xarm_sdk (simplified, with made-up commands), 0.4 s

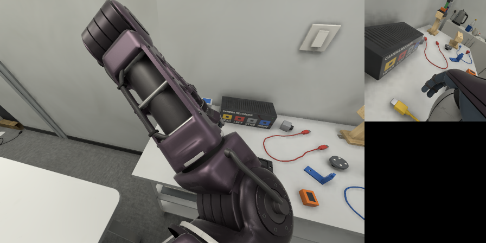R 253 -483 85, 9 -22 -97, -92 -39 0, 55, tips 12 6 104, 20 73 105, 5 73 105, -8 34 55, -18 32 50. Base. Head -54 45. Camera 98 -68 523, 42 -57 -70, -81 -59 0
arm.set_servo_cartesian([253.0, -483.1, 84.7, -179.9, -13.6, -67.3])
arm.set_gripper_position(578)
arm.move_thumb(12.5, 5.7, 104.3)
arm.move_index(19.9, 73.2, 105.1)
arm.move_middle(5.3, 73.1, 105.2)
arm.move_ring(-7.9, 33.8, 55.4)
arm.move_little(-17.6, 32.4, 49.7)
base.move(0.0, 0.0, 0.0)
head.move(-54.0, 44.7)

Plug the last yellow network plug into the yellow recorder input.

arm.set_servo_cartesian([238.7, -483.4, 70.8, -179.9, -12.1, -67.1])
arm.move_thumb(12.5, 5.6, 104.3)
arm.move_index(19.9, 73.5, 105.0)
arm.move_middle(5.3, 72.8, 105.2)
arm.move_ring(-8.0, 33.9, 55.3)
arm.move_little(-17.9, 32.8, 49.1)
